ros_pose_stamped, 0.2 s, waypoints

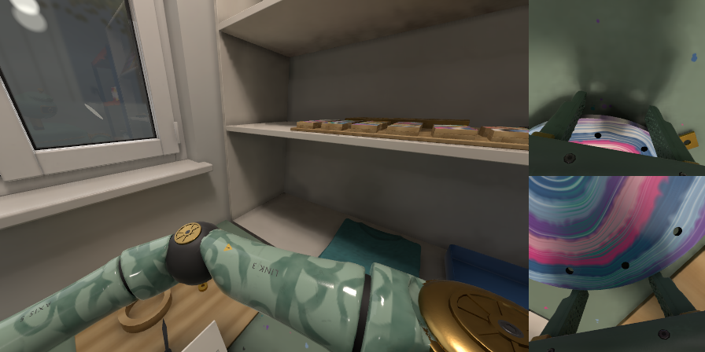R 508 94 35, -2 -2 -100, 79 -62 -1, 72. L 668 297 29, 0 0 -100, 79 -62 0, 72. Base. Camera 189 -70 519, 62 -70 -35, -75 -66 0
right_pose: {position: {x: 0.5075, y: 0.0939, z: 0.0349}, orientation: {x: 0.899, y: 0.438, z: -0.015, w: 0.004}}
right_gripper: {position: 0.0721}
left_pose: {position: {x: 0.6676, y: 0.2971, z: 0.0288}, orientation: {x: -0.899, y: -0.438, z: -0.001, w: 0.001}}
left_gripper: {position: 0.0717}
base: {forward: 0.0000, left: 0.0000, turn_left: 0.000}

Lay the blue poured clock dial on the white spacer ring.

right_pose: {position: {x: 0.5130, y: 0.0975, z: 0.0365}, orientation: {x: 0.902, y: 0.432, z: -0.004, w: 0.004}}
right_gripper: {position: 0.0707}
left_pose: {position: {x: 0.6643, y: 0.2899, z: 0.0280}, orientation: {x: -0.902, y: -0.431, z: 0.006, w: -0.002}}
left_gripper: {position: 0.0701}
base: {forward: 0.0001, left: -0.0002, turn_left: 0.000}
